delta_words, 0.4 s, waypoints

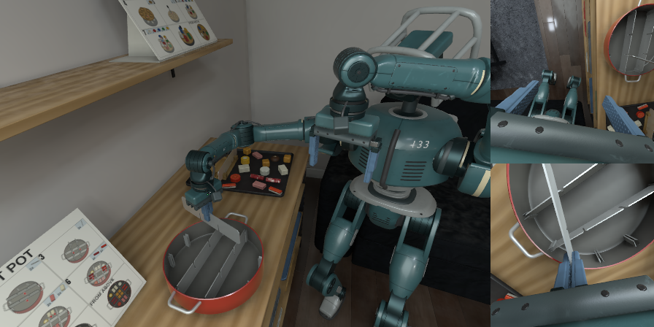R -154 593 660, 0 100 1, -66 1 -75, 2. L 186 323 497, 0 100 0, -78 0 62, 110. Base. Camera 725, -3 52 85, 100 6 0

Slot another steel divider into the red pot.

R right 2 down 15 near 141 ccw 18 close 2 L right 0 B500500500
